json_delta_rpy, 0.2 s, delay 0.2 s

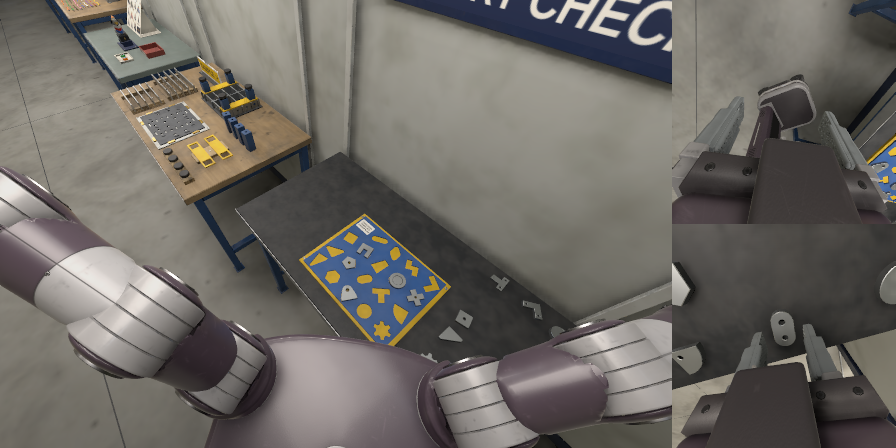R 206 -562 42, 0 -1 -100, 64 -77 1, 46. L 168 460 195, 0 0 -100, 84 -54 0, 94. Base. Camera 14 9 877, 59 8 -80, 13 -99 0

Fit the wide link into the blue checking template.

{"right": {"position": {"x": 0.3, "y": -0.5, "z": -5.5}}}
